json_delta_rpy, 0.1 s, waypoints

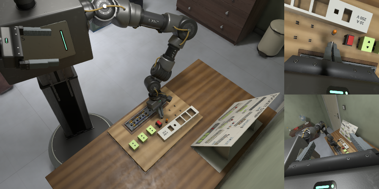R 310 23 692, 7 95 -29, 99 -10 -8, 110. L 340 443 50, 40 12 -91, 29 -96 1, 5. Camera 862 21 1157, -51 29 -81, 45 89 3

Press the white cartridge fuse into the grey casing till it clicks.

{"right": {"position": {"x": 0.0, "y": 0.1, "z": 0.0}}, "left": {"position": {"x": -0.3, "y": 0.1, "z": 7.0}, "rotation": {"roll": 0.2, "pitch": 0.1, "yaw": -0.8}, "grip": 0.00}}
